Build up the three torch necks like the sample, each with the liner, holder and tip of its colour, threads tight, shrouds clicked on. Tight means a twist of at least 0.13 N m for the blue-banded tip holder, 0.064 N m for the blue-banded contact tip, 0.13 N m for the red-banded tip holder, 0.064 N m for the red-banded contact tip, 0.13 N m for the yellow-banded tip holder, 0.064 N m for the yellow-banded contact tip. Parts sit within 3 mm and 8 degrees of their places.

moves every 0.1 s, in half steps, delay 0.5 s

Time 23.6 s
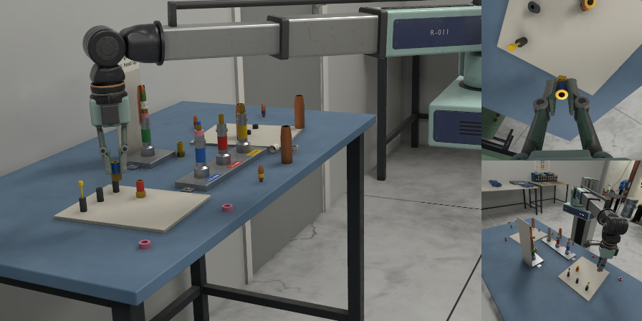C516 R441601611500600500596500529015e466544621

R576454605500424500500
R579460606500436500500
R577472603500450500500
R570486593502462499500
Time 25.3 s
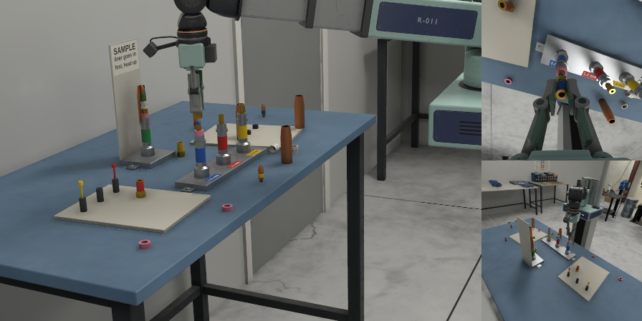C516 R475587658500600500510500599015e500534661

hold
R500506500
hold
hold
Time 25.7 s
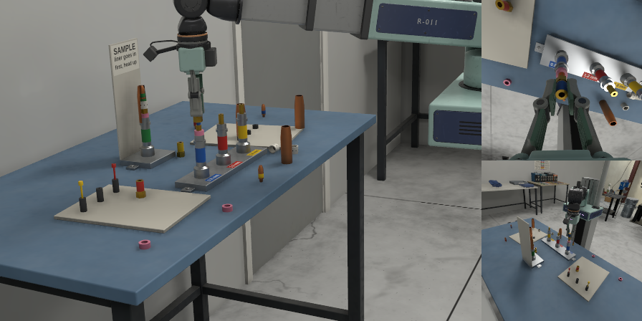C516 R475590658500600500510500599015e500536661

hold
R500502500
R500506500
R500508500
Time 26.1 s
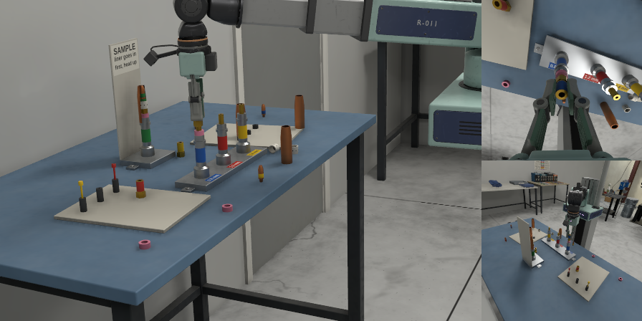C516 R475591658500600500510500599015e500538661

R500510500
hold
hold
hold
R500504500500546500500
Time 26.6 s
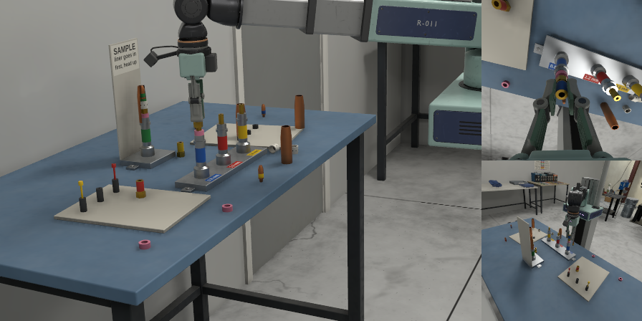C516 R475592658500600500510500599015e500538661

R500504500500592500500
R500504500500628500500
R500504500500642500500
R500504500500646500500
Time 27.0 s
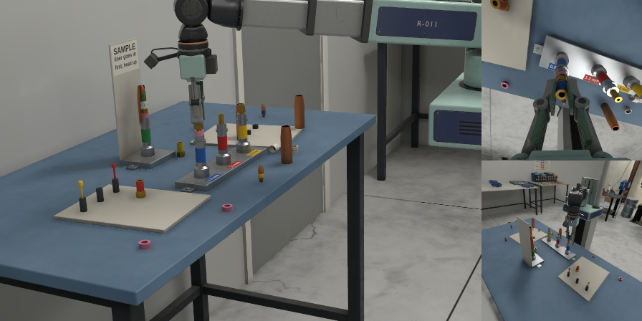C516 R475593658500600500510500599015e500539661

R500502500500648500500
R500502500500648500500
R500502500500648500500
R500502500500648500500
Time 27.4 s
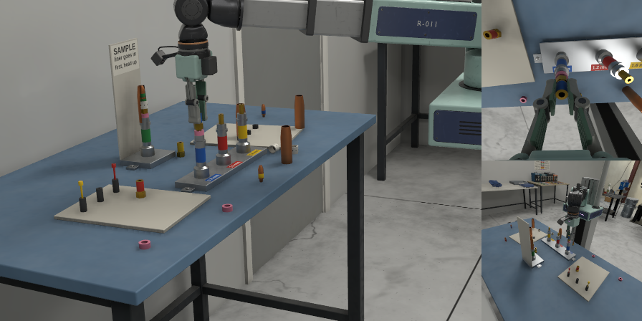C516 R475593658500600500564500577015e500539661

R500502500500648500500
R500502500500646500500
R500502500500646500500
R500502500500646500500
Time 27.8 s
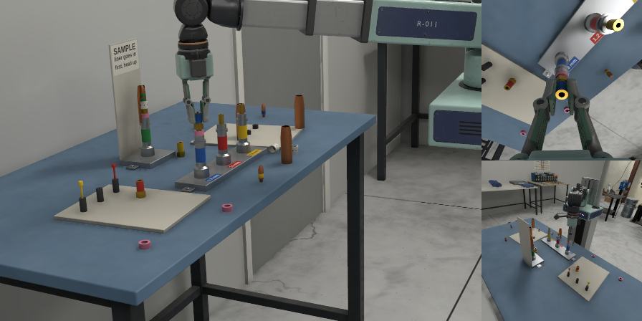C516 R475593658500600500600500505015e500539661

R500502500500648500500
R500502500500648500500
R500502500500648500500
R500502500500646500500
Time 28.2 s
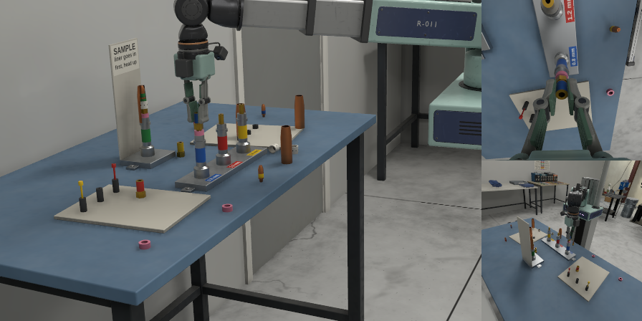C516 R475593658500600500571500430015e500539661

R500502500500646500500
R500502500500646500500
R500502500500648500500
R500502500500648500500
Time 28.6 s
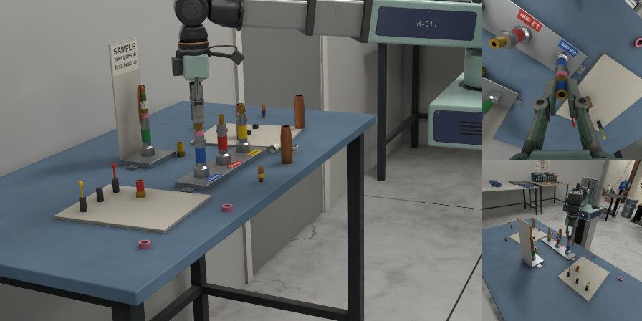C516 R475593658500600500496500400015e500539661

R500502500500646500500
R500502500500646500500
R500502500500646500500
R500502500500646500500
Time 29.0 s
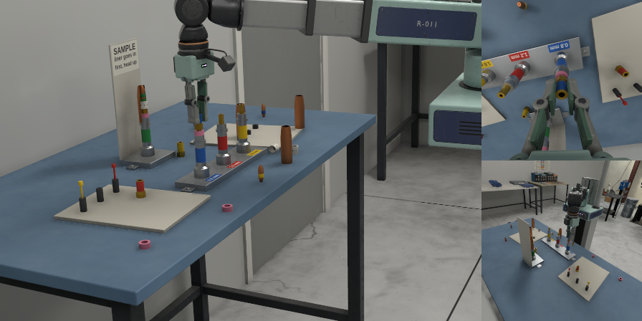C516 R475593658500600500423500436015e500539661

R500502500500648500500
R500502500500648500500
R500502500500640500500
R500502500500600500500
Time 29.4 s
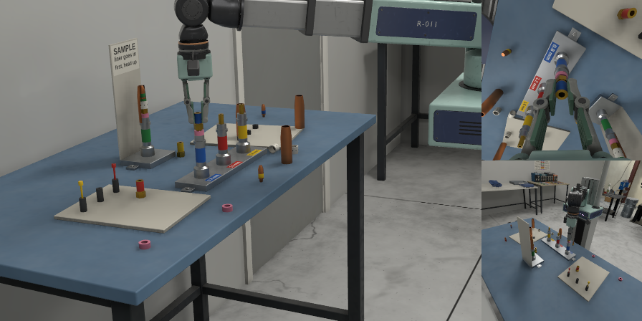C516 R475593658500600500403500523015e500539661

R500500500500556500500
hold
hold
hold
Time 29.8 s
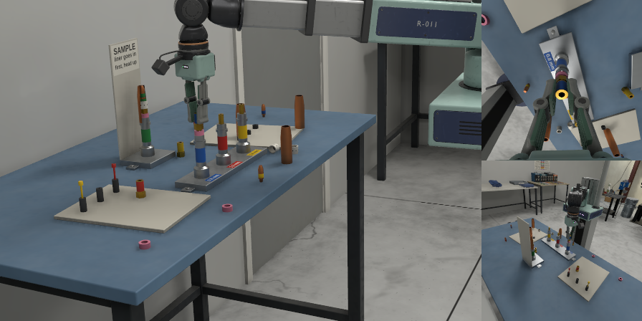C516 R475593658500600500450500586015e500539661

hold
R500502500500500500510
R500502500500500500508
hold
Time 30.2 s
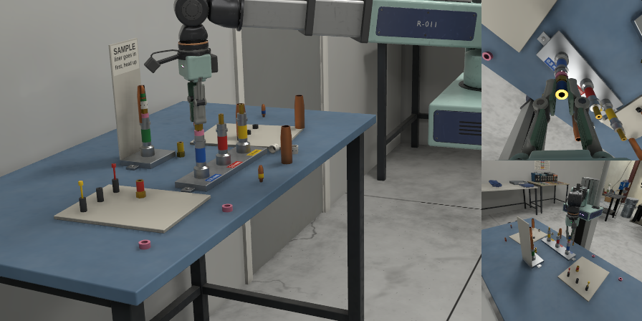C516 R475593658500600500464500593015e500539661

hold
R500500500
hold
R500500500500476500500
R500500500500432500500
R500500500500390500500
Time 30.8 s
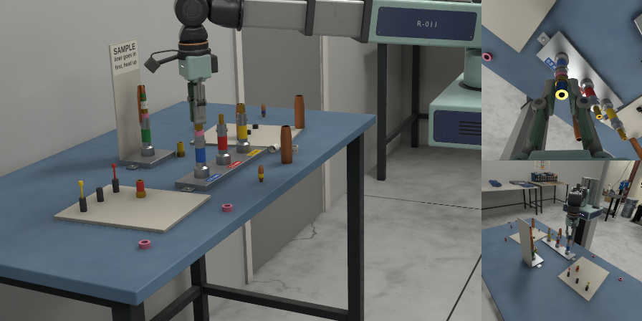C516 R475593658500600500464500593023e500539661

R500500500500366500500
R500500500500358500500
R500500500500354500500
R500500500500354500500
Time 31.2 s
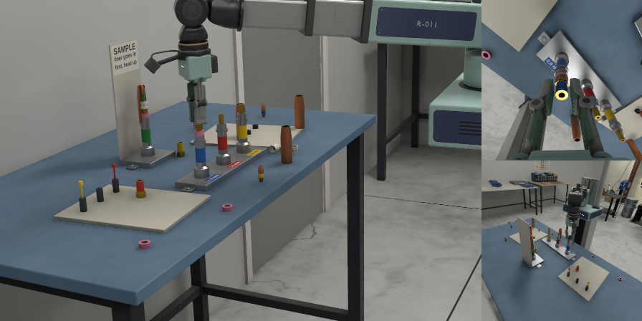C516 R475593658500600500446500584023e500539661

R500500500500354500500
R500500500500354500500
R500500500500352500500
R500500500500352500500
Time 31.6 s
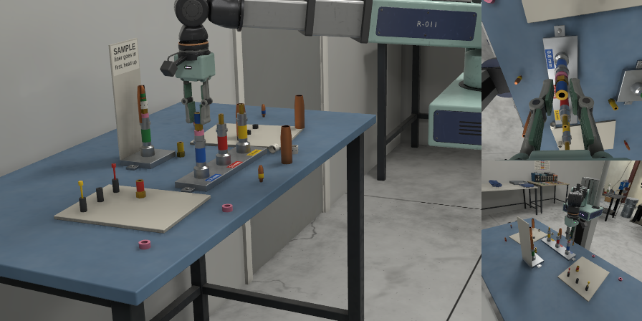C516 R475593658500600500404500530023e500539661

R500500500500352500500
R500500500500354500500
R500500500502354499500
R500500500502354499500
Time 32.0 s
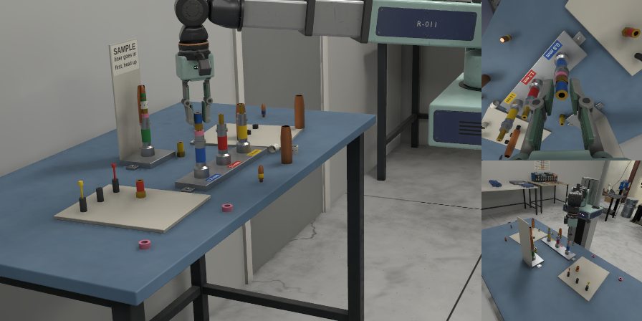C516 R475593658500600500420500441023e500539661

R500500500500354500500
R500500500500352500500
R500500500500352500500
R500500500500352500500
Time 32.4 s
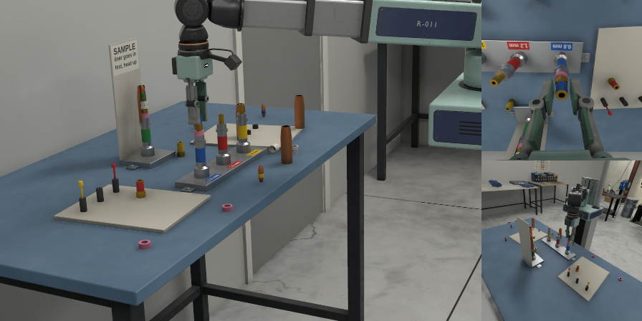C516 R475593658500600500479500402023e500539661

R500500500500354500500
R500500500500354500500
R500500500500354500500
R500500500500354500500
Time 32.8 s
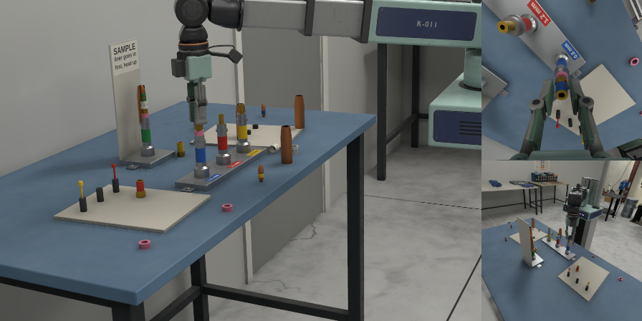C516 R475593658500600500558500419023e500539661

R500500500500354500500
R500500500500354500500
R500500500500352500500
R500500500500352500500
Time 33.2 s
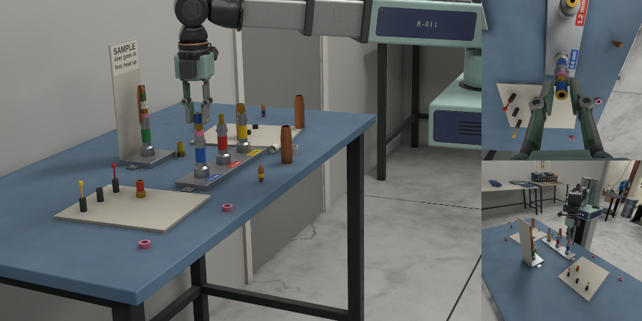C516 R475593658500600500599500488023e500539661

R500500500500352500500
R500500500500378500500
R500500500500422500500
hold
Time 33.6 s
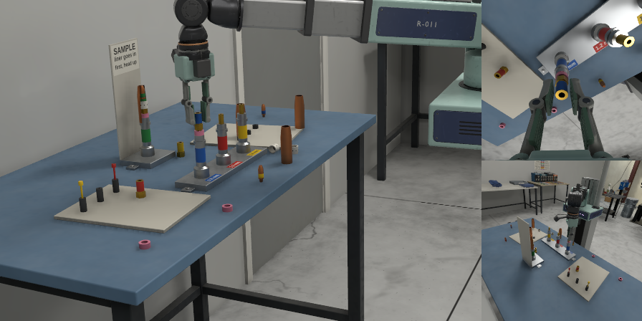C516 R475593658500600500569500573023e500539661

hold
R500500500500498500485
hold
hold
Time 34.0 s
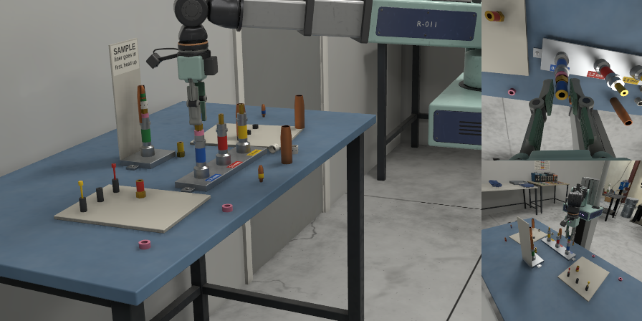C516 R475593658500600500513500599023e500539661

hold
hold
hold
R500500500500524500500
